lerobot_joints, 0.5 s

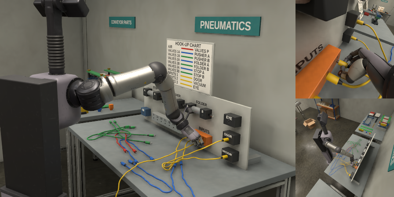R joints 116 37 12 85 78 55 5, 532 -432 900, 52 -20 -83, -52 -85 -12, 2, tips 13 28 90, 15 49 92, 5 38 53, -8 37 46. Torso joints 825. Base. Camera -936 -1004 1488, 84 49 -23, 51 -86 1
{"j1.pos": 115.6, "j2.pos": 36.8, "j3.pos": 11.8, "j4.pos": 84.6, "j5.pos": 78.1, "j6.pos": 54.9, "j7.pos": 5.4, "grip.pos": 3, "thumb_x.pos": 13.4, "thumb_y.pos": 28.3, "thumb_z.pos": 90.1, "index_x.pos": 15.2, "index_y.pos": 48.5, "index_z.pos": 92.0, "middle_x.pos": 5.4, "middle_y.pos": 37.6, "middle_z.pos": 53.0, "ring_x.pos": -8.3, "ring_y.pos": 36.6, "ring_z.pos": 46.4, "t1.pos": 825.4, "forward.pos": 0.0, "left.pos": 0.0, "turn_left.pos": 0.0}

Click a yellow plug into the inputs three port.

{"j1.pos": 115.3, "j2.pos": 36.7, "j3.pos": 12.1, "j4.pos": 83.7, "j5.pos": 78.3, "j6.pos": 54.8, "j7.pos": 4.8, "grip.pos": 0, "thumb_x.pos": 18.4, "thumb_y.pos": 51.3, "thumb_z.pos": 74.3, "index_x.pos": 21.0, "index_y.pos": 25.7, "index_z.pos": 74.1, "middle_x.pos": 5.4, "middle_y.pos": 37.6, "middle_z.pos": 52.9, "ring_x.pos": -8.3, "ring_y.pos": 36.6, "ring_z.pos": 46.3, "t1.pos": 825.6, "forward.pos": 0.2, "left.pos": 0.1, "turn_left.pos": 0.0}
